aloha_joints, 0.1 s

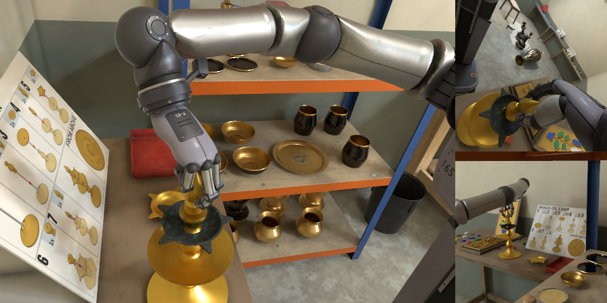R joints 101 11 84 47 -42 -93 -87, 532 39 247, 0 1 -100, -58 81 1, 27, tips 13 18 105, 20 58 105, 5 58 105, -9 35 47. Torso joints 769. Base. Camera 549 392 578, -12 -79 -60, -99 7 10
[1.767, 0.184, 1.469, 0.816, -0.731, -1.628, -1.515, 0.34, 0.013, 0.018, 0.105, 0.020, 0.058, 0.105, 0.005, 0.058, 0.105, -0.009, 0.035, 0.047, 0.769, 0.000, 0.000, 0.000]

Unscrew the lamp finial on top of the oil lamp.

[1.788, 0.339, 1.471, 1.088, -0.794, -1.369, -1.163, 0.39, 0.012, 0.016, 0.105, 0.019, 0.061, 0.105, 0.005, 0.062, 0.105, -0.008, 0.035, 0.048, 0.768, 0.000, 0.000, 0.000]
